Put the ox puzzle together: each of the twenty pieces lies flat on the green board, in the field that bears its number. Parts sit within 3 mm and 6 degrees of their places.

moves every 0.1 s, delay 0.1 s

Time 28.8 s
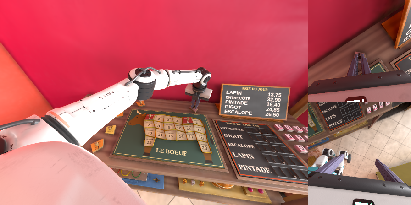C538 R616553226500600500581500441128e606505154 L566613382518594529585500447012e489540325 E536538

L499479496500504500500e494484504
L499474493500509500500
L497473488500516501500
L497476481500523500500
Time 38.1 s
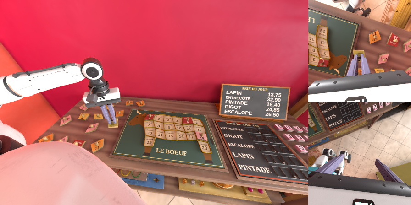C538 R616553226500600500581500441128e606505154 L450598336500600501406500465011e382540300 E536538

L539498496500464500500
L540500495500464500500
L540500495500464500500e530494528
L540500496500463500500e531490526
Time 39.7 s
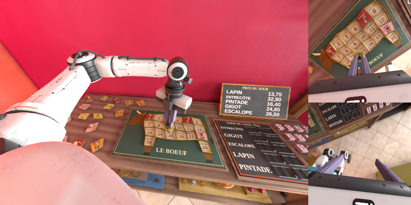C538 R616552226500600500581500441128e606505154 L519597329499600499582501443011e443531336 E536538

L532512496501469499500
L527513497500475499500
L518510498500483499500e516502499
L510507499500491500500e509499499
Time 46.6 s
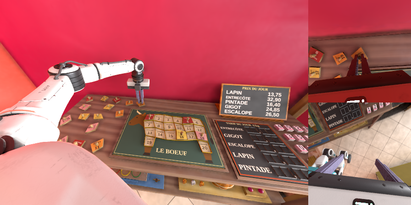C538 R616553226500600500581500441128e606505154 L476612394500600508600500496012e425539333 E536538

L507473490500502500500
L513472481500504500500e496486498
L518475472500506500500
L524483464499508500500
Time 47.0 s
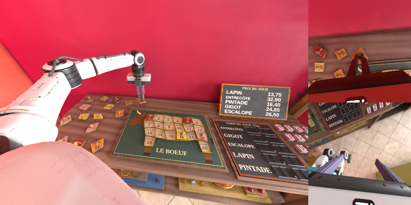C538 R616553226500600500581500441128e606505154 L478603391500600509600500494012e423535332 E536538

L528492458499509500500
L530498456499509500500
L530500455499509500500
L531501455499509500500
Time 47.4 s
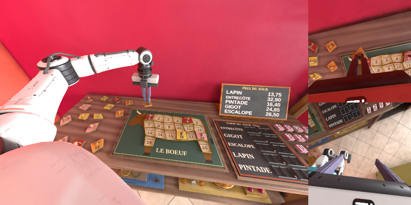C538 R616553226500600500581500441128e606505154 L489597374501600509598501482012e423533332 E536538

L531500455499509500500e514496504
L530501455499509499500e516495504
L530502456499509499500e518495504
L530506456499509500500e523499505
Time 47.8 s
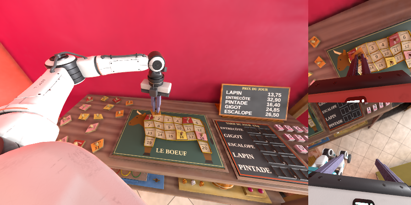C538 R616553226500600500581500441128e606505154 L502597355502600508595501469012e428532334 E536538

L529509457500509500500
L526511462500508500500
L521511470499507499500
L514510480499504499500
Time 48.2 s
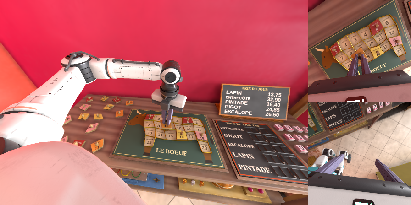C538 R616553226500600500581500441128e606505154 L516601334503600508589501455012e439532336 E536538

L508507488500502500500
L504503494
hold
hold
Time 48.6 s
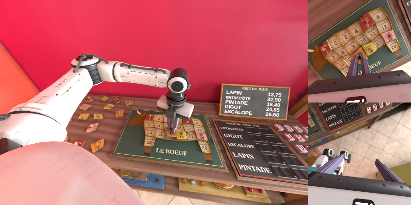C538 R616553226500600500581500441128e606505154 L521604328504600508587501451012e444534336 E536538

hold
hold
L500506501500501500500
L500512501
L500513500
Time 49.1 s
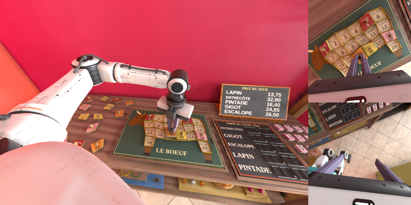C538 R616553226500600500581500441128e606505154 L521605328504600508587501450012e444534336 E536538

L500511500
L500508500
L500506500
hold
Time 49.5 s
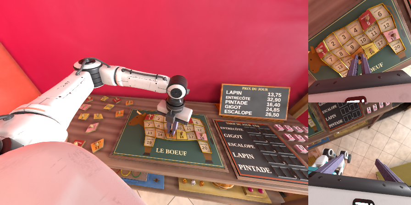C538 R616553226500600500581500441128e606505154 L521610328504600508587501450012e444537337 E536538

L500502501500500500517
hold
hold
hold
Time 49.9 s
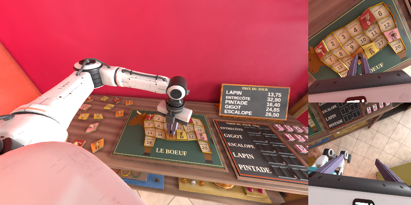C538 R616553226500600500581500441128e606505154 L521610328504600507587500450012e444537337 E536538

hold
hold
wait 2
L500496499
L498491499
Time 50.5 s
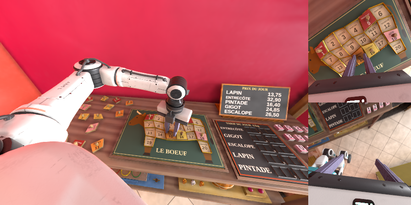C538 R616553226500600500581500441128e606505154 L521610328504600508587501450029e444537336 E536538

L492486499499498500500e492491499
L484484498498496500500
L473485496498494501500
L463489494497491502500
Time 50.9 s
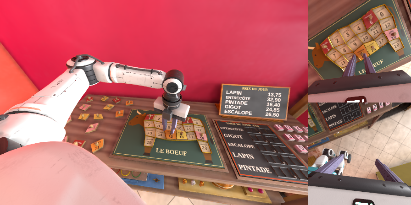C538 R616553226500600500581500441128e606505154 L516604327504600506589500454029e441534336 E536538

L456494493496489502500
L452499493496488502500
L450500492496488502500
L450500492495488502500
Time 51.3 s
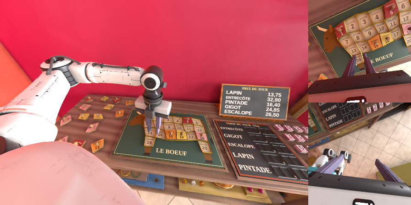C538 R616553226500600500581500441128e606505154 L496602324501600501595500469029e424534332 E536538

L450500492495488501500
L450501492496488501500
L450501492495488502500
L450501493495488502500
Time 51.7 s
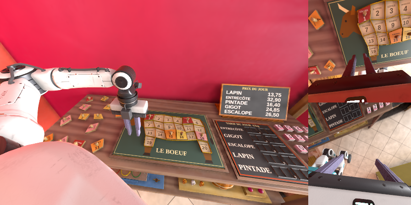C538 R616553226500600500581500441128e606505154 L474602321500600495599499487029e402537321 E536538

L450502493496488501500
L450503492496488500500
L450505492495488500500e468510448
L452508492495489501500e473511450
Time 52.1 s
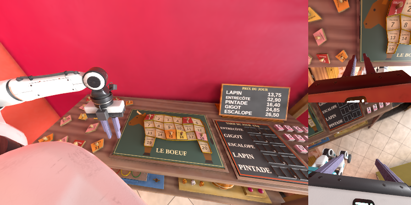C538 R616553226500600500581500441128e606505154 L453603317502599488600499505029e383540302 E536538

L458509494496490501500
L466508495497491501500
L476506497498494500500
L486504498499497500500
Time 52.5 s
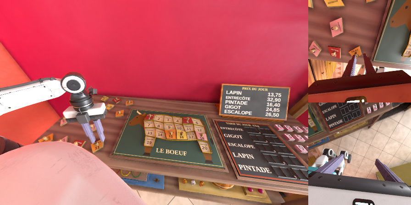C538 R616553226500600500581500441128e606505154 L436607315504598483598499520029e374544282 E536538

L494503499
hold
L500500500
hold
L500500500
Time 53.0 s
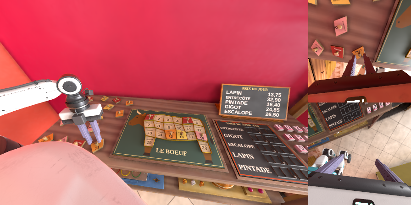C538 R616553226500600500581500441128e606505154 L433608314504598483598499521029e373544278 E536538

L500504500500500501500
L500509500
L500511500
L500511500
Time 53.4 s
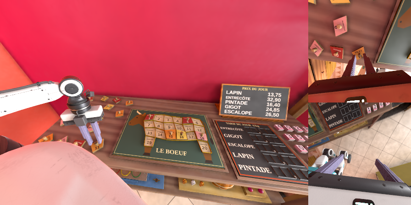C538 R616553226500600500581500441128e606505154 L433610314503598483598500521029e373544278 E536538

L500508500
L500504500
hold
hold
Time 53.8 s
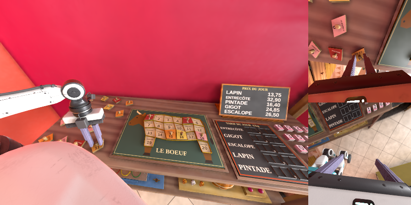C538 R616553226500600500581500441128e606505154 L433613314503598483598500521029e373543278 E536538

L500500500500500500471
hold
L500501500
hold
hold
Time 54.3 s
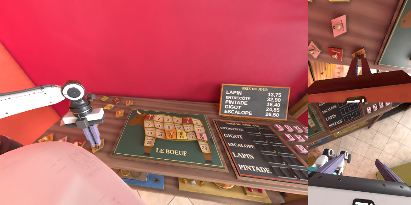C538 R616553226500600500581500441128e606505154 L433613314503598483598501521012e373543278 E536538

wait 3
L500494500
L501487500e500504500
L506479501e502504507
L512474503500501500500e505501516
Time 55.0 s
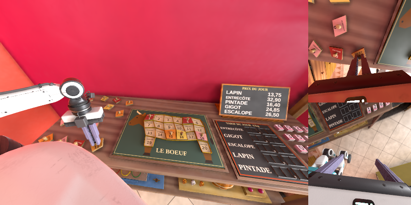C538 R616553226500600500581500441128e606505154 L433610314503598483598500521012e373544278 E536538

L523473505500503500500
L533476507500505500500
L543484509499506500500
L550492510499506500500
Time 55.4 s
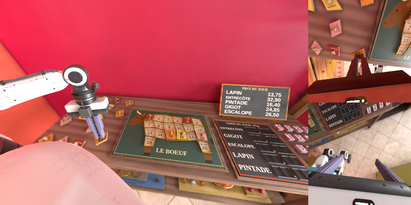C538 R616553226500600500581500441128e606505154 L443599316502599483599501517012e377543290 E536538

L553498511500506499500
L553500511500507499500
L553500511500507499500
L554500511501507499500e546489538
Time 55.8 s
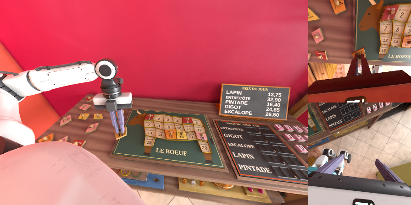C538 R616553226500600500581500441128e606505154 L465597321500598482600501507012e393538313 E536538

L554500512501507499500
L553500512501507499500
L553501512500507499500
L553500512501506499500
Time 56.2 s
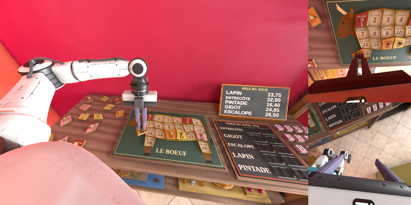C538 R616553226500600500581500441128e606505154 L488597326498598482600501497012e415535329 E536538

L553500511501506499500
L553500512501507499500e555496510
L553501512500507499500e554494505
L553502512501507499500e554497501
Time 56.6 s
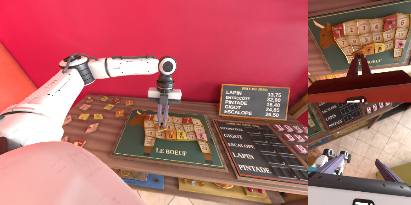C538 R616553226500600500581500441128e606505154 L511597331497598482599501487012e439534336 E536538

L553504512501507499500
L551508512501507499500
L544511511501506499500
L535512509501504499500
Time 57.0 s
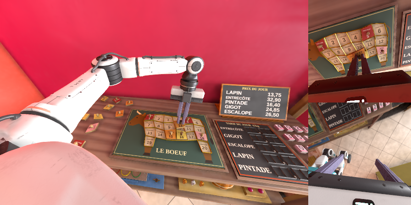C538 R616553226500600500581500441128e606505154 L532598335495598482597501478012e464534335 E536538

L524510507501503499500
L513507505
L505503503
hold
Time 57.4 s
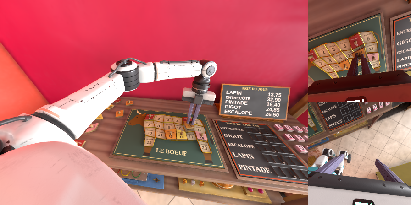C538 R616553226500600500581500441128e606505154 L546603338494598483596500472012e477536331 E536538

L500500500
hold
L500501500
L500506501500501500500
L501511501
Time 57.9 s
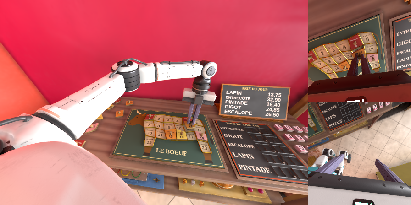C538 R616553226500600500581500441128e606505154 L546604338495598483596500472012e477536331 E536538

L501512501
L500510500
L500508500
L500506500
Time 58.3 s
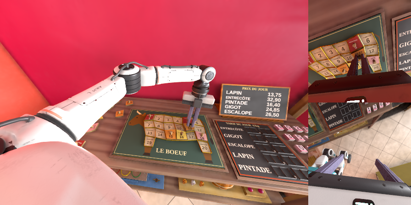C538 R616553226500600500581500441128e606505154 L546609338495598483596500471012e477539331 E536538

L500503500
L500501500500500500517
hold
hold
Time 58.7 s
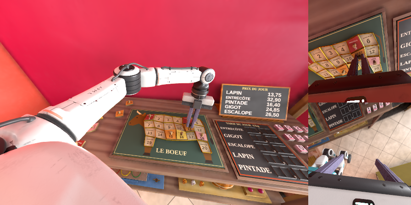C538 R616553226500600500581500441128e606505154 L546610338495598483596500471012e477540331 E536538

hold
hold
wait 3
L500496500
L498492501
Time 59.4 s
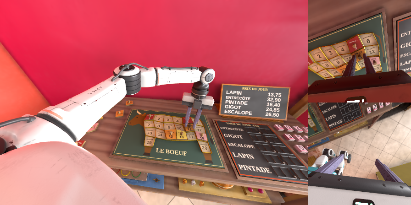C538 R616553226500600500581500441128e606505154 L546610338495598483596500471029e477540331 E536538

L491487503500499500500
L483484505501498500500e481487506
L473485508501496500500
L463490511501495500500
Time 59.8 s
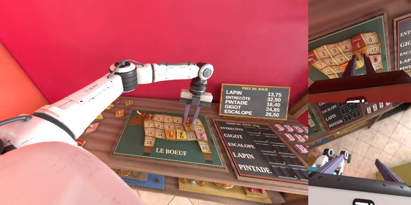C538 R616553226500600500581500441128e606506154 L544606339495598483596500472029e473536332 E536538

L455494514502494499500
L450498515502493499500
L448500515502492500500
L449501515502492500500e449497499
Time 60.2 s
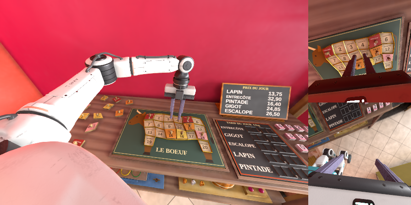C538 R616551226500600500581500441128e606505154 L524600345498599487598500481029e453533336 E536538

L449500515502492500500
L448500515502493501500
L448501515502493501500
L449500515503493501500
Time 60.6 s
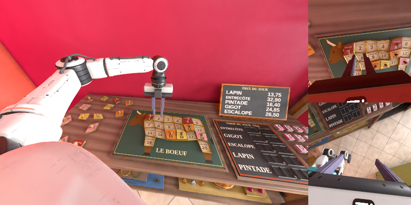C538 R616553226500600500581500442128e606505154 L504602351500599490600499492029e431535334 E536538

L449499515503492501500
L449500516502492500500
L449502516502493500500
L449504515502493501500e467501480
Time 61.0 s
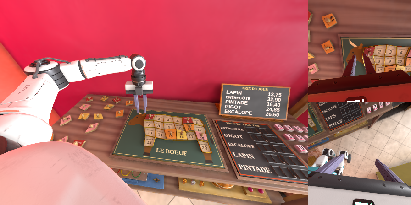C538 R616553226500600500581500441128e606505154 L482602357500600494600500503029e412536328 E536538

L449506515503493501500
L451508515503493501500
L457510513502493501500
L465509511502495501500
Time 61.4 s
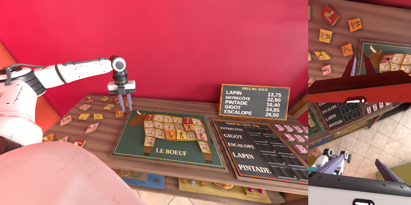C538 R616553226500600500581500441128e606505154 L459604364501600498599500514029e398538319 E536538

L476507507501497501500
L486505504501498501500
L494502502
hold
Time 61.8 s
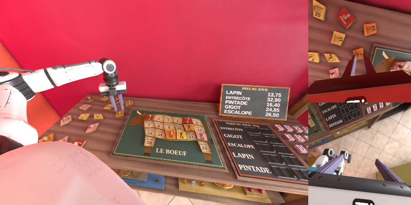C538 R616553226500600500581500441128e606505154 L446608368500600499598500521029e394539314 E536538

hold
hold
hold
L500505499
L499510499500500499500
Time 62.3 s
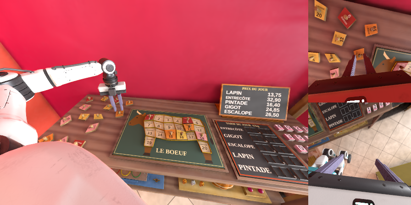C538 R616553226500600500581500441128e606505154 L445608368500600500598500521029e393539314 E536538

L499512499
L500512499
L501509500
L500505500
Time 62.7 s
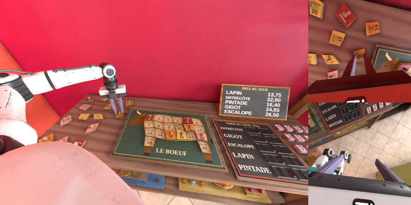C538 R616553226500600500581500441128e606505154 L445613368500600500598500521029e393540314 E536538

L500502500
hold
L500500500500500500472
hold
hold
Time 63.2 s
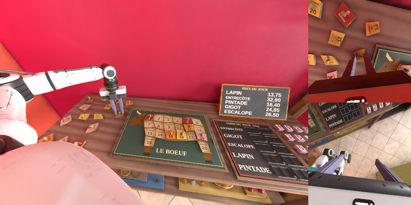C538 R616553226500600500581500441128e606505154 L445614368500600500598500521029e393540314 E536538

hold
hold
hold
L500494500
L501486500
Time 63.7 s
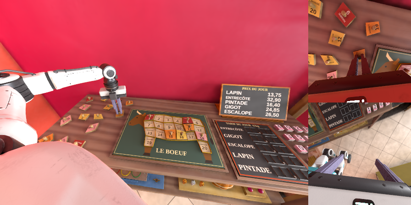C538 R616553226500600500581500441128e606505154 L445614368500600500598500521012e393540314 E536538

L504478498500503500500
L509472496500509500500
L516471493499517500500
L524474489499524500500
